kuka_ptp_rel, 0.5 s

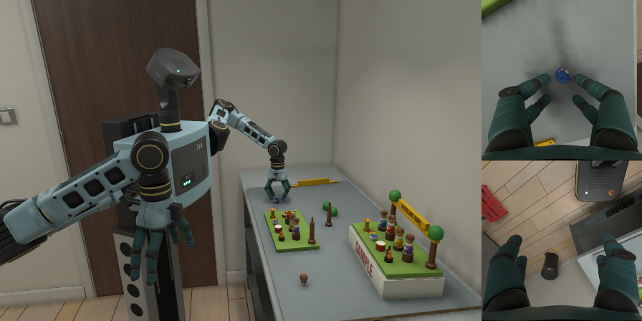R joints 118 102 -87 134 -71 115 127, 279 -369 270, 0 0 -100, 0 100 0, 112, tips 19 -66 131, 19 66 131, -19 66 131, -19 -66 131. L joints 64 120 -94 126 85 -61 14, 234 481 40, 0 0 -100, -99 -12 0, 34, tips 19 25 131, 19 -25 131, -19 -25 131, -19 25 131. Torso joints 675. Base. Camera 675 -825 652, -41 86 -30, 91 41 -5

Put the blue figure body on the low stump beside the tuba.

L: PTP_REL {A1 -0.38, A2 -0.56, A3 -0.53, A4 -0.30, A5 -0.52, A6 0.80, A7 0.40}
L: GRIP(27.6)
L: SET_thumb({thumb_x 0.0, thumb_y -6.9, thumb_z 0.0})
L: SET_index({index_x 0.0, index_y 6.4, index_z 0.0})
L: SET_middle({middle_x 0.0, middle_y 6.0, middle_z 0.0})
L: SET_ring({ring_x 0.0, ring_y -5.3, ring_z -0.2})
